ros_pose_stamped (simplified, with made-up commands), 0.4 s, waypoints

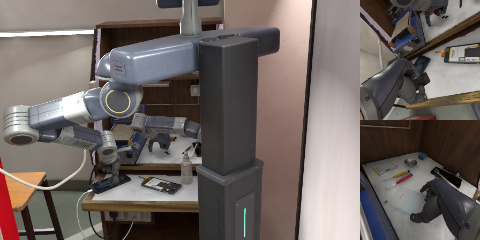R 528 -201 814, 42 -11 -90, -26 -97 0, 47, tips 15 4 124, 15 89 125, 6 44 73, -10 40 66, -22 40 57. L 391 103 823, 1 -1 -100, -87 50 -1, 16, tips 16 -23 106, 18 -65 108, 7 -44 66, -10 -41 59, -22 -41 53. Camera -769 680 1524, 74 -58 -35, -63 -78 -5
right_pose: {position: {x: 0.5285, y: -0.2013, z: 0.8137}, orientation: {x: 0.966, y: -0.125, z: 0.223, w: 0.031}}
right_gripper: {position: 0.0471}
right_thumb: {thumb_x: 0.0150, thumb_y: 0.0041, thumb_z: 0.1244}
right_index: {index_x: 0.0148, index_y: 0.0888, index_z: 0.1251}
right_middle: {middle_x: 0.0060, middle_y: 0.0437, middle_z: 0.0734}
right_ring: {ring_x: -0.0102, ring_y: 0.0400, ring_z: 0.0655}
right_little: {little_x: -0.0220, little_y: 0.0396, little_z: 0.0569}
left_pose: {position: {x: 0.3907, y: 0.1031, z: 0.8225}, orientation: {x: -0.499, y: 0.866, z: -0.006, w: 0.003}}
left_gripper: {position: 0.0163}
left_thumb: {thumb_x: 0.0162, thumb_y: -0.0229, thumb_z: 0.1064}
left_index: {index_x: 0.0176, index_y: -0.0645, index_z: 0.1076}
left_middle: {middle_x: 0.0066, middle_y: -0.0440, middle_z: 0.0660}
left_ring: {ring_x: -0.0102, ring_y: -0.0413, ring_z: 0.0586}
left_little: {little_x: -0.0216, little_y: -0.0411, little_z: 0.0531}

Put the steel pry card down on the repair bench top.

right_pose: {position: {x: 0.5269, y: -0.1999, z: 0.8277}, orientation: {x: 0.966, y: -0.125, z: 0.223, w: 0.031}}
right_thumb: {thumb_x: 0.0150, thumb_y: 0.0040, thumb_z: 0.1244}
right_middle: {middle_x: 0.0060, middle_y: 0.0439, middle_z: 0.0738}
right_ring: {ring_x: -0.0104, ring_y: 0.0401, ring_z: 0.0651}
right_little: {little_x: -0.0214, little_y: 0.0393, little_z: 0.0600}
left_pose: {position: {x: 0.3899, y: 0.1036, z: 0.8229}, orientation: {x: -0.499, y: 0.866, z: -0.009, w: 0.000}}
left_gripper: {position: 0.0136}
left_thumb: {thumb_x: 0.0167, thumb_y: -0.0239, thumb_z: 0.1055}
left_index: {index_x: 0.0179, index_y: -0.0606, index_z: 0.1062}
left_middle: {middle_x: 0.0066, middle_y: -0.0440, middle_z: 0.0665}
left_ring: {ring_x: -0.0096, ring_y: -0.0409, ring_z: 0.0592}
left_little: {little_x: -0.0208, little_y: -0.0402, little_z: 0.0535}
